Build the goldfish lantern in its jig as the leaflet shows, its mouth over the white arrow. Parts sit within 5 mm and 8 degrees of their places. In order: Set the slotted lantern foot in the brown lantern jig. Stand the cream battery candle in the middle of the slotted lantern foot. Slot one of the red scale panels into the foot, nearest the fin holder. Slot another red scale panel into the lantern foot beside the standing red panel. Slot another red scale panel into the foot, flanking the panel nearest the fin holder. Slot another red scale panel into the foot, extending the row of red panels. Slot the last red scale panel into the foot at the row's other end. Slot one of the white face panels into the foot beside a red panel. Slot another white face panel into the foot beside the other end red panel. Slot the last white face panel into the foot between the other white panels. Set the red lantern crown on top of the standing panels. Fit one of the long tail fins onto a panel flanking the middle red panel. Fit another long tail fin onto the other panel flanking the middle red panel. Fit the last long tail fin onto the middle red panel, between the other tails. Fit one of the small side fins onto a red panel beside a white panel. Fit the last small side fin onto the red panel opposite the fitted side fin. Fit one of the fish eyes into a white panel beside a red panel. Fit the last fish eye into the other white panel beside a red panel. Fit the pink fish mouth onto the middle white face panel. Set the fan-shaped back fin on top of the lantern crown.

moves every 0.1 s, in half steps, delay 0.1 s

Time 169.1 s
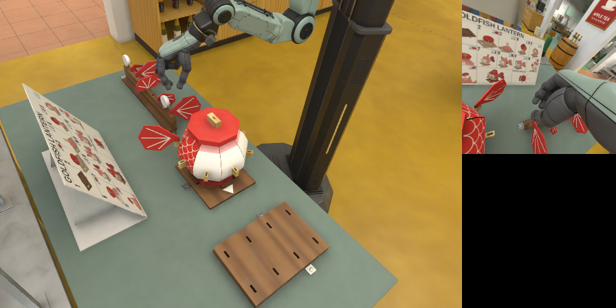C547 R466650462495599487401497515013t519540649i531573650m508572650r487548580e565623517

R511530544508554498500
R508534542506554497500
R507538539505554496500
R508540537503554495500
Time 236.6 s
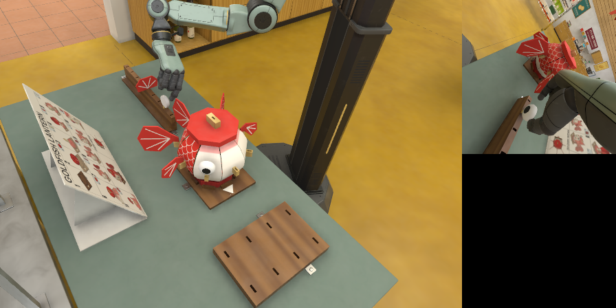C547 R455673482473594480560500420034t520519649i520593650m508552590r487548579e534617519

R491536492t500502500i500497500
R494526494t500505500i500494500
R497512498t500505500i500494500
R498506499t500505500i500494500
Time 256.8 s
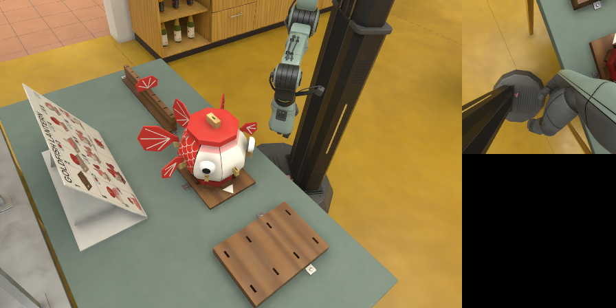C547 R566688466535560572476580445034t519520649i520593650m508553589r487548580e572623526

R523548544526546515500
R521544543526546515500
R521542543525546512500
R521542543525544512500
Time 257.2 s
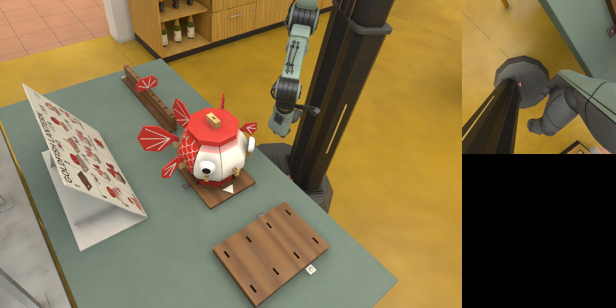C547 R572698476554550568452585476034t519520649i520593650m508553589r487548580e572623528

R520540542527544514500
R521536540528544516500
R521534540528544516500
R520534542528544516500
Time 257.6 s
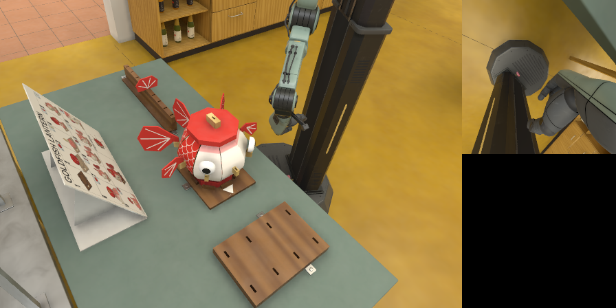C547 R577707485571543556442580512034t519520649i520593650m508553589r487548580e573623530

R520532542528544516500
R518528541529542517500
R517526538531540518500
R514526539531540518500
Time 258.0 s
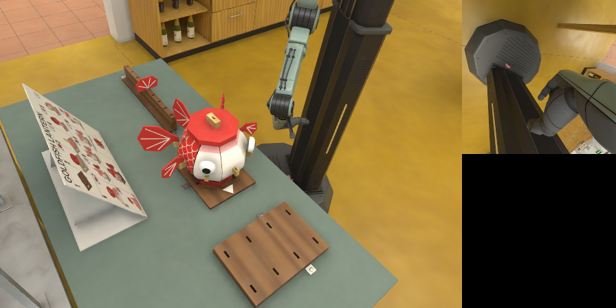C547 R582714493582542539443566549034t519520649i520593650m508553589r487548580e573623530

R514524539531540518500
R514522539531540518500
R510520538531540518500
R508518537529542517500
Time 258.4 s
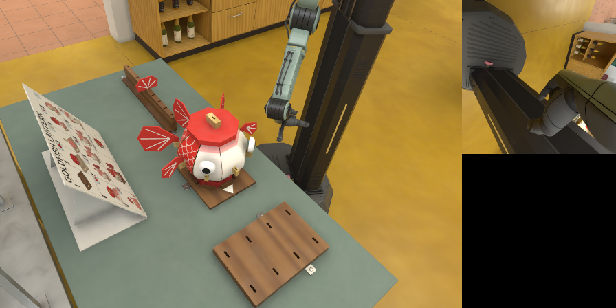C547 R586720501585547523455543578034t519520649i520593650m508553589r487548580e574623530

R509518536530542516500
R511516532531542514500
R509514528530542513500
R508512526528540512500
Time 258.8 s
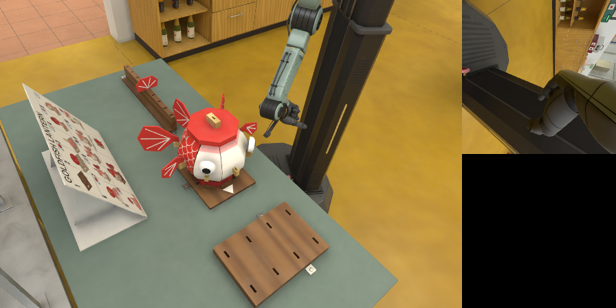C547 R588724509584554504485516598034t519520649i520593650m508553589r487548580e576623529

R510510522525538508500
R508506514516526505500
R504502505506510501500
R500500500502502501500
